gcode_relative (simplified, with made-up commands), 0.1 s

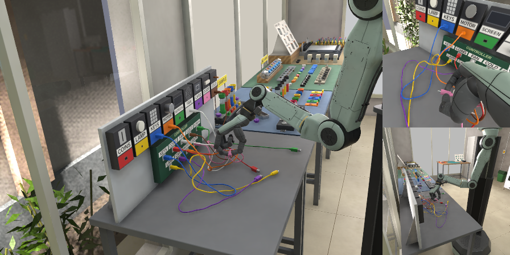R 350 -379 936, 16 30 -94, 88 -48 -1, 1, tips 22 40 128, 25 66 131, 8 54 76, -13 52 67. Base. Camera 825 767 1550, -26 -89 -36, -95 31 -8

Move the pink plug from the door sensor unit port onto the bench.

G91 G1 X0.2 Y0.8 Z-2.2 A0.1 B-0.2 C0.3 S0.0
